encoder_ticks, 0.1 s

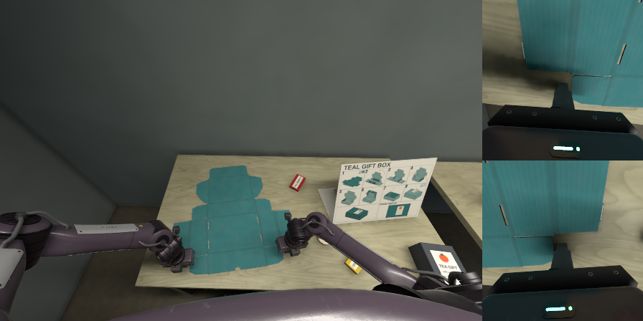R joints 1 36 -36 84 -51 -50 81, 318 -225 12, -3 0 -100, 7 -100 -1, 0. L joints 57 37 -121 87 -37 -22 134, 313 201 12, -3 -1 -100, -4 -100 1, 0. Torso joints 934. Base. Camera 130 -9 860, 64 -7 -77, -11 -99 0
2057,2453,1636,3002,1465,1473,2971,0,2696,2471,667,3035,1623,1802,3573,0,934,0,0,2048

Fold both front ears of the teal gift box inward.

2057,2449,1634,2998,1467,1473,2970,0,2696,2468,667,3034,1622,1802,3573,0,933,0,0,2048
